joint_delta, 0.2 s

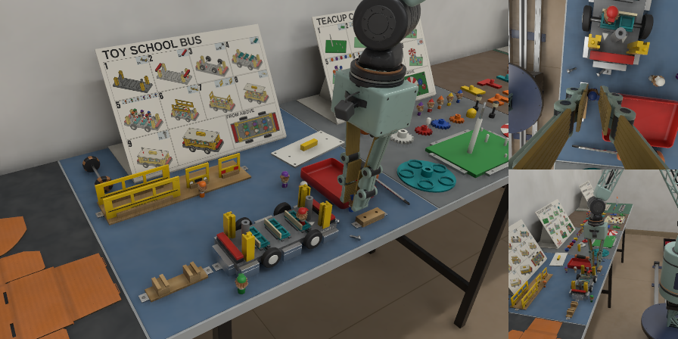R joints 62 28 125 0 27 -63, 316 -534 65, 0 -1 -100, 2 -100 1, 20. Torso joints 22. Base. Camera 860 -19 579, -44 -72 -54, -86 51 2

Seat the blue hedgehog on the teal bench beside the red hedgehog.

R496485456500563504495 B500500500
